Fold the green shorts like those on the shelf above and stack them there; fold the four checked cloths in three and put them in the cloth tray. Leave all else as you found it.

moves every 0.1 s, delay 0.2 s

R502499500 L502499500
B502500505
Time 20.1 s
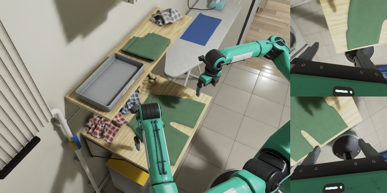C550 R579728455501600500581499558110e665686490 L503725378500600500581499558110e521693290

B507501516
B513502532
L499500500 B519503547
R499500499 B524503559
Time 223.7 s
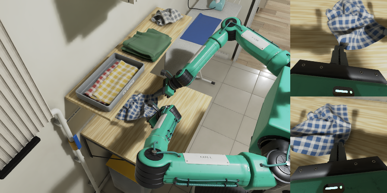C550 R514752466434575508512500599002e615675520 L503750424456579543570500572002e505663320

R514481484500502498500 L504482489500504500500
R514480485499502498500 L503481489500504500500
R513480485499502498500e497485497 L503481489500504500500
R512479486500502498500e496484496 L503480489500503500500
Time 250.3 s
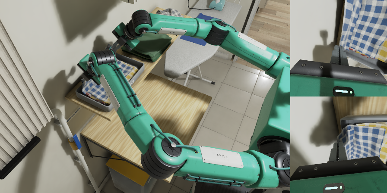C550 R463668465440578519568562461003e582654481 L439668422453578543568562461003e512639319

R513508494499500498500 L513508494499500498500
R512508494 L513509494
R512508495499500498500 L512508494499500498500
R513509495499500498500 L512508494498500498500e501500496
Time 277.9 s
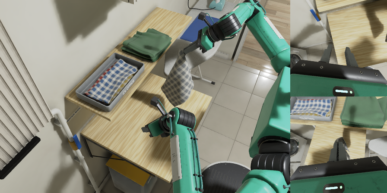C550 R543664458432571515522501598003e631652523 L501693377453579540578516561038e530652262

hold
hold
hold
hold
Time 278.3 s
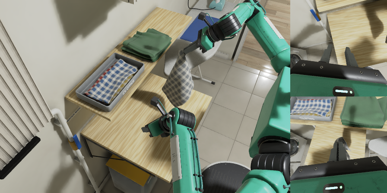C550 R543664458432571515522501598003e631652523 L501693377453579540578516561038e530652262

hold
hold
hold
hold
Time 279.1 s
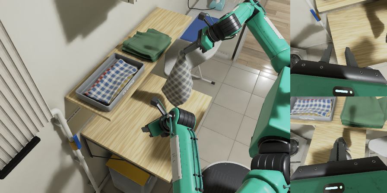C550 R543664458432571515522501598003e631652523 L501693377453579540578516561038e530652262

hold
R501499499498502500500 L502500500501501501500
R501498499495506501500 L502501501501503501500
R501497498491510501500 L503502501502504501500
R501497498489512501500 L503502501503504501500
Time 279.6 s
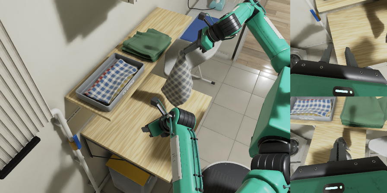C550 R543664457432572515524503597003e631652523 L501693377453578541578516560038e530653261

R501497498488513501500 L504503501504505501500
R501496498488514501500 L504503502503506501500
R500496498487514501500 L504503502503506501500
R500496498487514501500 L504503502503505501500
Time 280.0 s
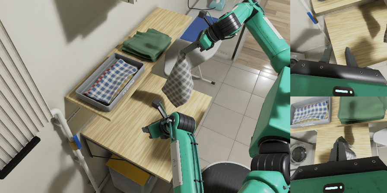C550 R543663457433573515541518590003e628652522 L502694377455576547582514555038e532657259

R501497498488513500500 L504504502504505501500
R501497498488513500500 L504504503504505501500
R501497498488514501500 L505504503503505501500
R500496498488514501500 L505503503503505501500
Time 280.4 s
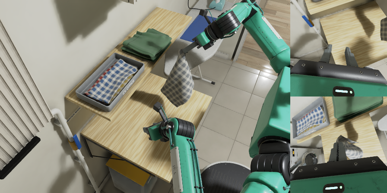C550 R542662456437576515559535573003e626651521 L503697378459572555587512549038e534661256

R500496498488514501500 L505504503503505501500
R501497498487514501500 L505504503503506501500
R501497498487514501500 L505504503503506501500
R501497498488513501500 L505504503504505501500
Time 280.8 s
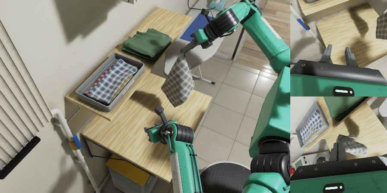C550 R542661455438577514570546554003e624651520 L505698380462570560589512543038e535664254

R501496498489514501500 L505505504504505500500
R500496498489515501500e496496497 L505505504504505499500
R500496497489515501500 L505504504504505499500
R501497497489515501500 L505505504504505500500
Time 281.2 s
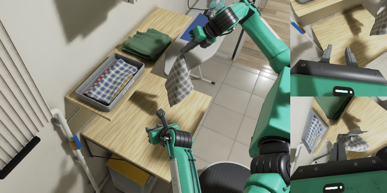C550 R541660454440579513579554530003e622650518 L506701381466566567593510537038e536667252

R501497498489515501500 L506506505504505500500
R500497498489515501500 L506505505504504499500
R500497497489515501500 L506505505504504499500
R501497497489514500500 L506506506504505499500
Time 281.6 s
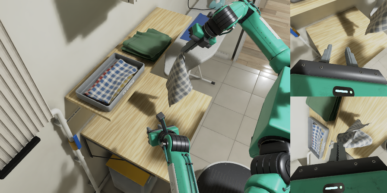C550 R541659453442581514581558502003e620649517 L508703383472562573595507531038e537669251

R501497497490514500500 L507506506504505500500
R501497498490515501500 L507506506504505500500
R500497498489515501500 L507506506504505499500
R500497497489515501500 L507505506504505499500
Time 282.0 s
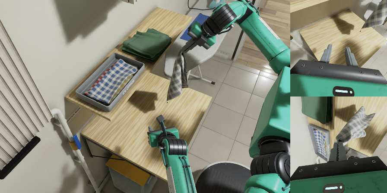C550 R540658451445582513579557476003e618649516 L510706385477558578597504525038e537670250

R500497497489515501500 L507505506504505499500
R501497498489515501500 L507505506504505499500
R501497499489515500500 L507505507504505500500
R501497498490515500500 L507504507504505500500
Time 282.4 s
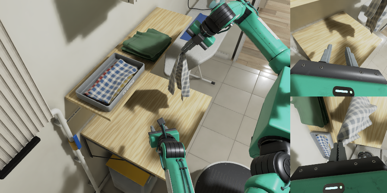C550 R540657450447584512568551447003e616648514 L512709388485553584599501517038e537671251

R501497498490515501500 L507504507504505499500
R500497498491516501500e502490498 L506504506503505500500e496496506
R500497498491516501500e507484498 L507504507503506500500
R501497498491516501500 L507503507503506500500
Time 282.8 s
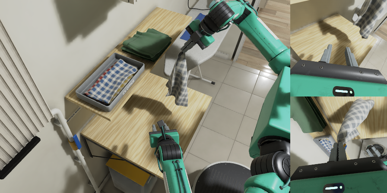C550 R539656449449585511553542427003e615647513 L514711390492548587600500510038e535671252

R501498498490516501500 L507503507503506500500
R500498499490516501500 L507503507503506500500
R500498499491515501500 L507503507503506500500
R501497498491515501500 L507503507503505500500
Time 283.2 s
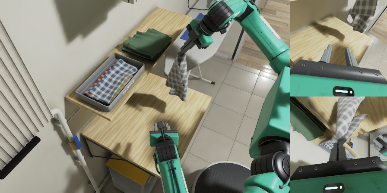C550 R539655448450586512536533413003e616643512 L516712393498545589600500502038e533671254

R502497498491516501500 L507503507503505500500
R501497498490516501500 L507502508503506500500
R501498499490516501500 L507502508504506500500
R500498499491516501500 L507502508504506500500
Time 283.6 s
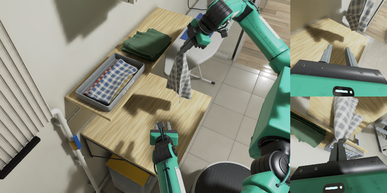C550 R538654447452587511511519402003e614643511 L519714396506540591600499493038e531674256

R501498499491516501500 L507502508503505500500
R501498498491515501500 L507502507503505500500
R502498499493512501500 L506501506503505500500
R502498499495509501500 L505500505
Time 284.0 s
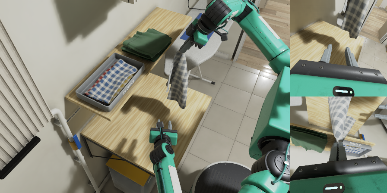C550 R538654446453588510491507401003e614642510 L520716399513536592599500486038e529678258

R502499500497505500500 L503499503501501500500
hold
R502499501
hold
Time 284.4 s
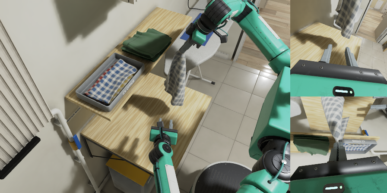C550 R538654446454588510479500402003e613642510 L522716400516534593598500483038e528680259

hold
hold
L503499501
L503499502
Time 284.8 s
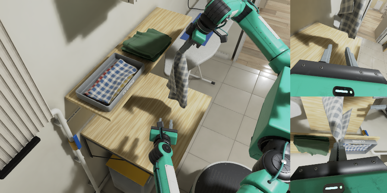C550 R538654446454588510480500402003e613642510 L522716400516534593598500483038e528680259

hold
hold
hold
hold
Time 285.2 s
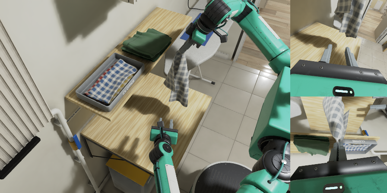C550 R538654446454588510480501402003e613642510 L522716401516534593598500483038e528680260

hold
hold
hold
hold
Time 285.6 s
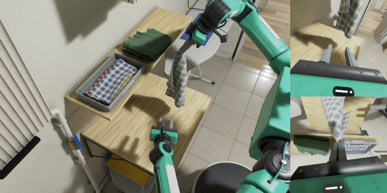C550 R538654446454588510480501402003e613642510 L522716401516534593598500483038e528680260

hold
hold
hold
hold
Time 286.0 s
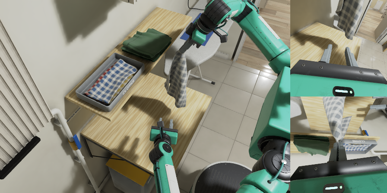C550 R538654446454588510480501402003e613642510 L522716401516534593598500483038e528680260

hold
hold
hold
hold
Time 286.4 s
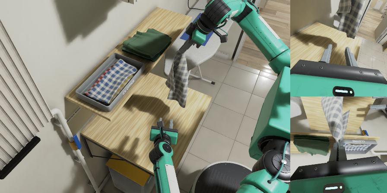C550 R538654446454588510480501402003e613642510 L522716401516534593598500483038e528680260

hold
hold
hold
hold
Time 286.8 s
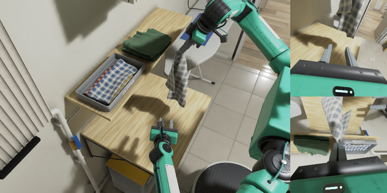C550 R538654446454588510480501402003e613642510 L522716401516534593598500483038e528680260

hold
hold
hold
hold
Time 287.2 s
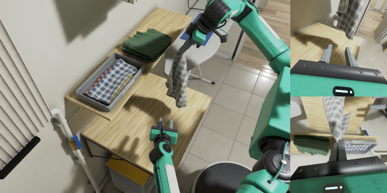C550 R538654446454588510480501402003e613642510 L522716401516534593598500483038e528680260

hold
hold
hold
hold
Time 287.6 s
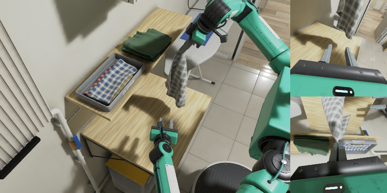C550 R538654446454588510480501402003e613642510 L522716401516534593598500483038e528680260

hold
hold
hold
hold
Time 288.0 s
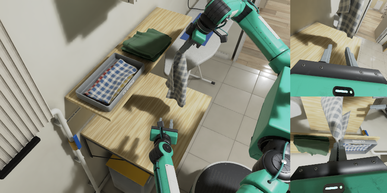C550 R538654446454588510480501402003e613642510 L522716401516534593598500483038e528680260

hold
hold
hold
hold
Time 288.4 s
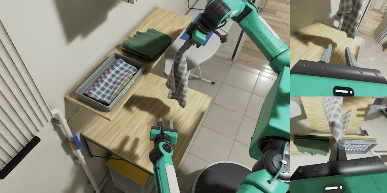C550 R538654446454588510480501402003e613642510 L522716401516534593598500483038e528680260

hold
hold
hold
hold
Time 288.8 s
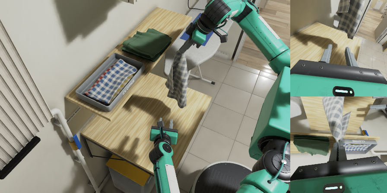C550 R538654446454588510480501402003e613642510 L522716401516534593598500483038e528680260

hold
hold
hold
hold
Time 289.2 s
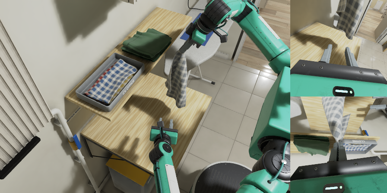C550 R538654446454588510480501402003e613642510 L522716401516534593598500483038e528680260

hold
hold
hold
hold
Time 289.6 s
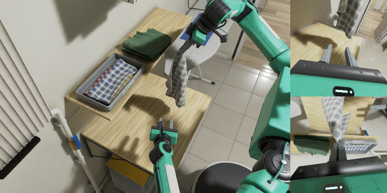C550 R538654446454588510480501402003e613642510 L522716401516534593598500483038e528680260

hold
hold
hold
hold
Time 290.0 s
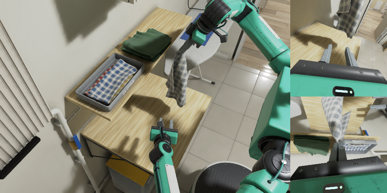C550 R538654446454588510480501402003e613642510 L522716401516534593598500483038e528680260

hold
hold
hold
hold
